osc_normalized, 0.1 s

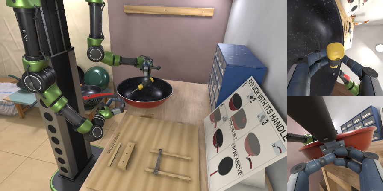R 292 23 929, 55 76 34, 84 -52 -19, 0, tips 0 -8 129, 12 8 130, -12 3 128. L 385 150 998, 30 -85 -43, 3 -44 90, 25, tips 0 21 144, 12 -21 145, -12 -21 146. Base. Camera 679 -742 1439, -29 82 -49, 94 34 2

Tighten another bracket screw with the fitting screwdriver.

[0.000, 0.000, 0.000, 0.000, 0.000, 0.000, 1.00, 0.000, 0.000, 0.000, 0.000, 0.000, 0.000, 0.000, 0.000, 0.000, 0.000, 0.000, 0.000, 0.000, 0.000, 0.000, 0.84, 0.000, 0.000, 0.000, 0.000, 0.000, 0.000, 0.000, 0.000, 0.000, 0.000, 0.000, 0.000]
